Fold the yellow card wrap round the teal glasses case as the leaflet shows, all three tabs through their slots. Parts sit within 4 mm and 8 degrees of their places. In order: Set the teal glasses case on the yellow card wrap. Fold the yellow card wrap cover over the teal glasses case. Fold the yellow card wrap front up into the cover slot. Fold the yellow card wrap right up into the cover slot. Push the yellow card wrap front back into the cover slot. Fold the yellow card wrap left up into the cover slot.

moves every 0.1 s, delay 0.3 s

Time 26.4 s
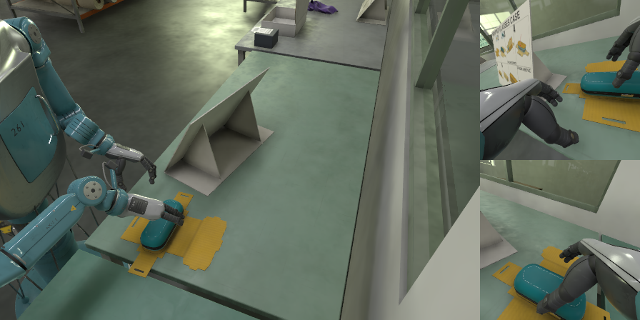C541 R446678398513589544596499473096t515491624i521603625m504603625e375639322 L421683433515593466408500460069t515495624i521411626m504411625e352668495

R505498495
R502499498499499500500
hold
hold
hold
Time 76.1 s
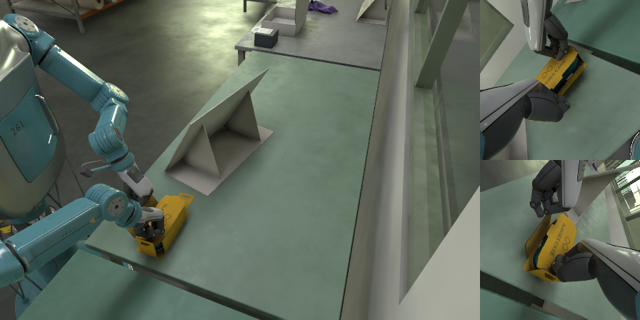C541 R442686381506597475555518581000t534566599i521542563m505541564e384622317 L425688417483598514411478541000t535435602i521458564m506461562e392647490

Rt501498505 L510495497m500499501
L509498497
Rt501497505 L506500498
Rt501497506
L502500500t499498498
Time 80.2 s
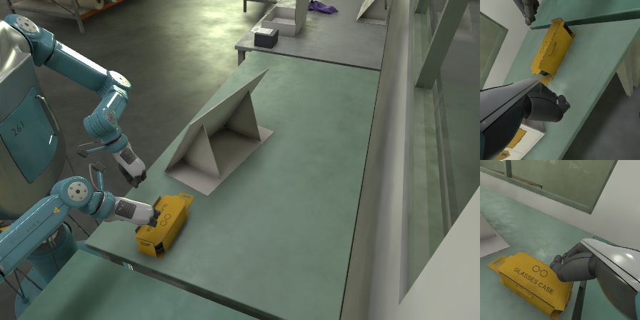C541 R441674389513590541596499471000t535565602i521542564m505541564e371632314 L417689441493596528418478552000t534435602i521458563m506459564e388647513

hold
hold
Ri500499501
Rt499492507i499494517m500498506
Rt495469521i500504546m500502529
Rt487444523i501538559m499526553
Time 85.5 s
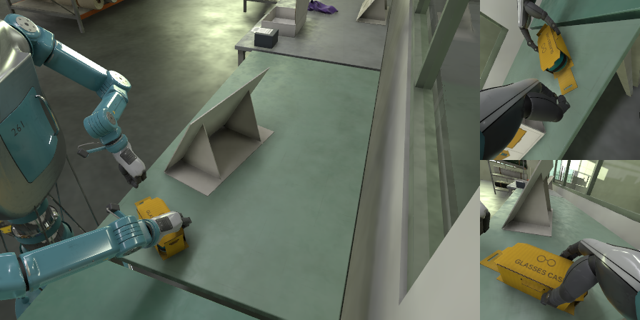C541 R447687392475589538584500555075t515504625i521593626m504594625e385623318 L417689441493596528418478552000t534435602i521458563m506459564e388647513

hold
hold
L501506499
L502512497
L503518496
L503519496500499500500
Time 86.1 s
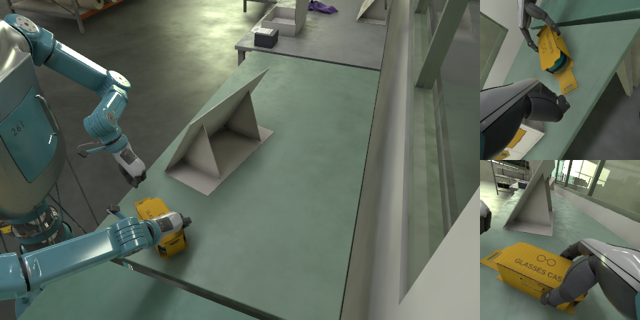C541 R448688392475589538583500555075t516503625i522593626m504594625e385624318 L417689441493596528418478552000t534435602i521458563m506459564e388647513

L503517497
L502513497500500500500
L503507496
R498503501 L504502494
L505502494
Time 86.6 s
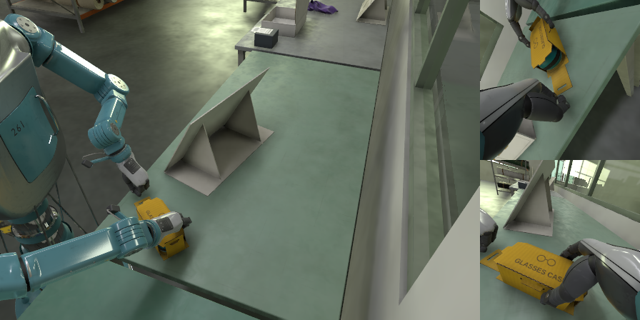C541 R448688392475589538583500555075t516503625i522593626m504594625e385624318 L418698440492596528417478551000t534435602i521458563m506459564e386649511

L504502495
R498503501 L503501497t500500501
hold
hold
hold
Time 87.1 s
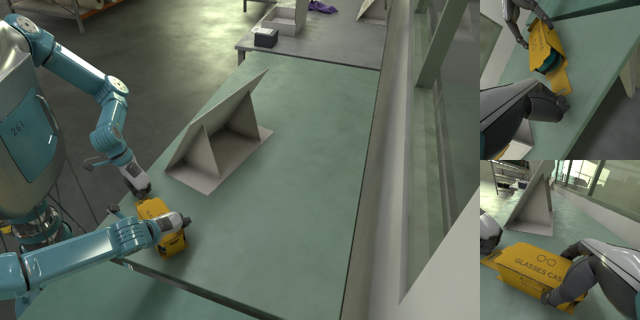C541 R447688392475589538583500555075t516503625i521593626m504594625e385624318 L420699437492596528417478552000t534436602i521458563m506459564e387649508

L500499499500500500500t501497499
L500496499499500499500
L501492498496500497500e501498507
Re502498500 L501490498492500495500t501497498
Rt500516500i499489501 L502489496489500492500t501496497
L503488495487500491500t501496496
L505487492486500490500t501495495
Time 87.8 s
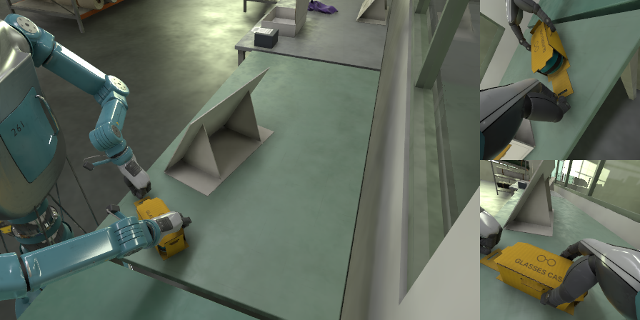C541 R447688392475589538583500555075t515503625i521593626m504594625e385624318 L420697437494597525417481553000t534436604i521458564m506459564e387649509

L508487490486500491500
L509490488488500492500t500495495
L510492487491499493500
L510493486495499496500t500497498
L511493485497500498500
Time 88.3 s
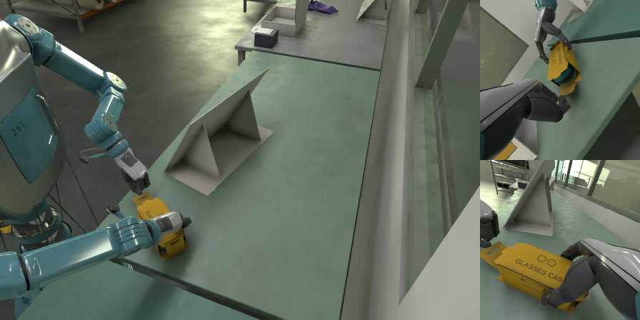C541 R447687392475589538583500555075t514504625i521593626m504594625e385623318 L422691434509600504416506554000t535436602i521458564m506459564e382650517

L510495487499500499500t500498499
L508496488
L506498491t499499500
L505499493
Lt499499500
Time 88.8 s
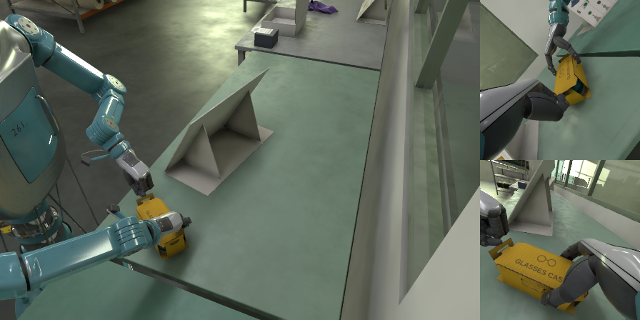C541 R447688392475589538583500555075t514503625i521593626m504594625e385623318 L427688426516599494417516553000t535433600i521458563m506459564e383651514

hold
Lt500498499
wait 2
Rt502516500i499489500 L500499500
L499497502e503496502
R499502501 L498491503
R499501501t502512500i500492501m500495500 L498486503t500499499
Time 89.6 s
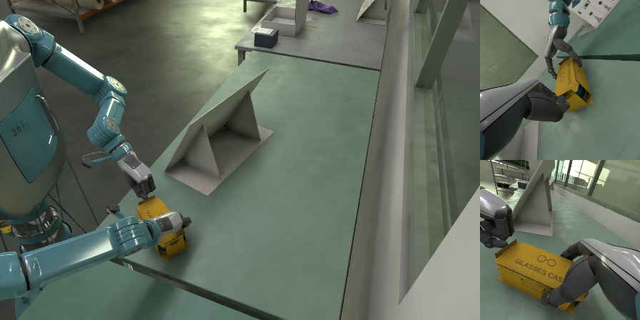C541 R447687392475589538583500555075t514503625i521593626m504594625e385623318 L429687424516599494417517553000t534435602i521458564m506459564e384651511

Rt500504500i500497500m500498500 L496487504502500502500t500500499
R500501500t499500500i500501500m500501500 L493490506504500503500t500501500
Rt499499500i500501500 L488488511507500505500
Rt499498500i500502500m500502500 L483484515510500507500
Rt500498500i500502500m500503500 L481481516511500508500
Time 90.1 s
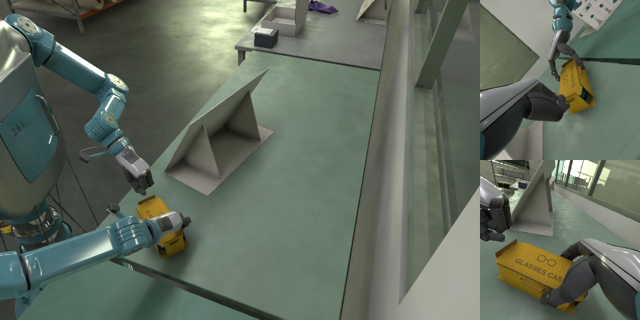C541 R447688392475589538583500555076t515503625i521593626m504594625e385623318 L428682425515599495417515553000t535434602i521458564m506459564e386649512

Rt500494500i500505500m500506500 L482482515511500508500
Rt500490499i500507500m500509500 L486487512509500506500
R500499500t501491499i500507499 L491491508506500504500
R500494500 L495495504504500503500
R500486500 L497497502
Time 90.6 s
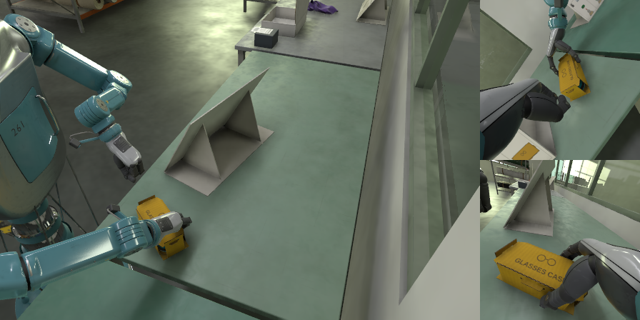C541 R447688392475589538583500555084t515498625i521597626m504598625e385623318 L420674433504599511416498554000t535435602i521458564m506459564e390645511

R501474500t500499500
R502465497
R509462488
R517465477
R522468471
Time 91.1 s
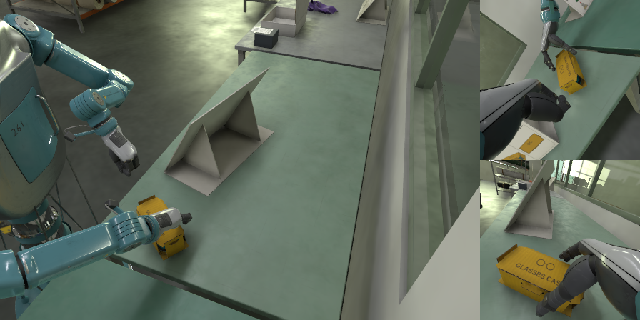C541 R447682392475589538583500555096t515489623i521602626m504605625e385621317 L417672435500599517416491554000t535435602i521458564m506459564e392644510

R523472469
R518480476
R512487484
R507493492
R504496496
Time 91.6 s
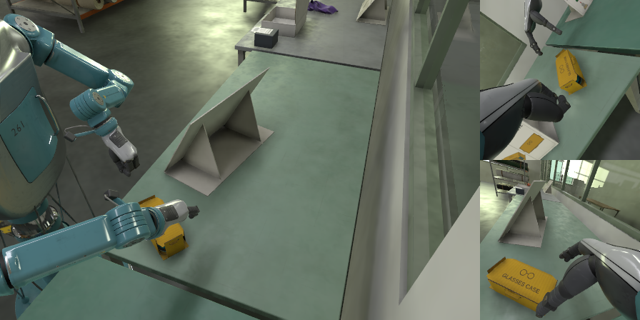C541 R456665381475589538583500555096t515489623i521602626m504605625e386614315 L417672435500599517416491554000t535435602i521458564m506459564e392644510

hold
R500500499
hold
hold
hold
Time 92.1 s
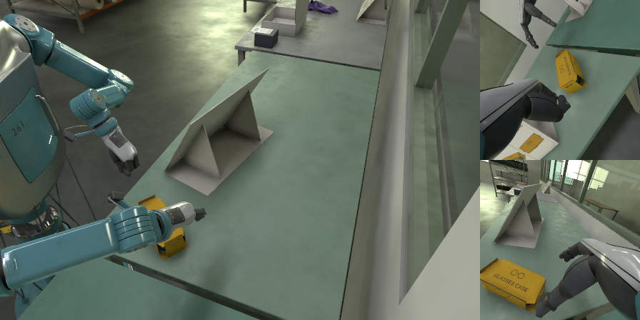C541 R459661376475589538583500555096t515489623i521602626m504605625e387613315 L417672435500599517416491554000t535435602i521458564m506459564e392644510

hold
hold
hold
hold
hold
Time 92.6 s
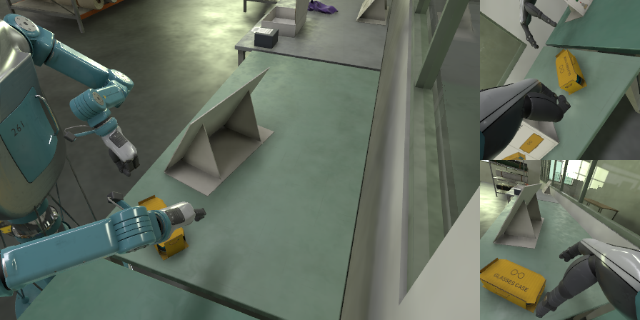C541 R459661376475589538583500555096t515489623i521602626m504605625e387613315 L417672435500599517416491554000t535435602i521458564m506459564e392644510

hold
hold
hold
hold
hold
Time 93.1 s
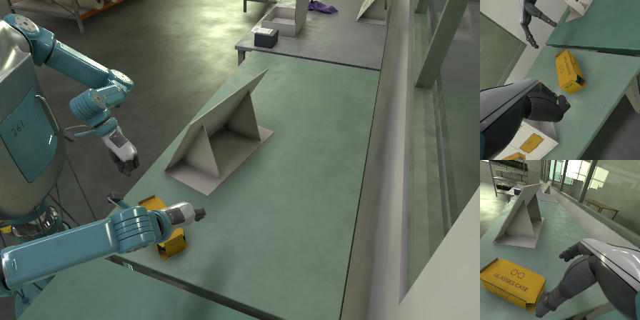C541 R459661376475589538583500555096t515489623i521602626m504605625e387613315 L417672435500599517416491554000t535435602i521458564m506459564e392644510

done
